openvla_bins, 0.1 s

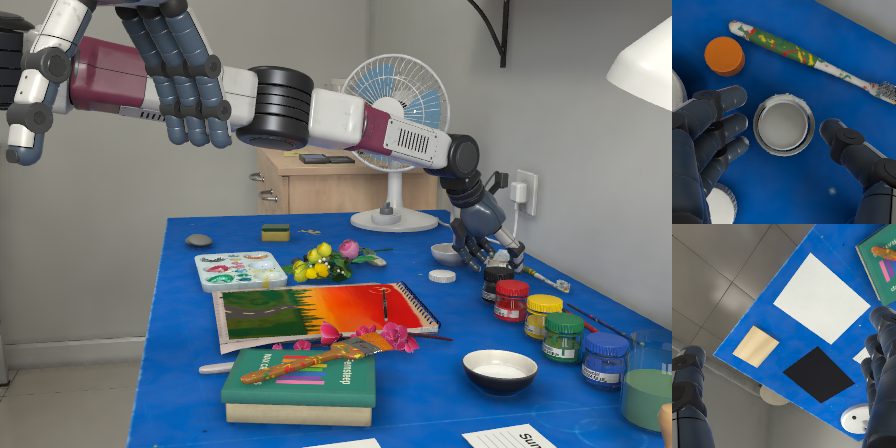R -149 -65 491, -1 98 21, 56 -17 81, 126, tips 0 -75 145, 23 74 147, 0 74 147, -23 74 147. L 284 65 1229, 45 74 50, 59 17 -79, 59, tips 0 39 145, 23 -37 147, 0 -37 146, -23 -37 147. Camera 351, 1 -98 -21

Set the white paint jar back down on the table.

128 128 128 128 128 128 255 128 128 128 128 128 128 128 128 128 128 128 128 128 124 127 128 128 128 120 128 128 128 128 128 128 128 128 128 128 128 128
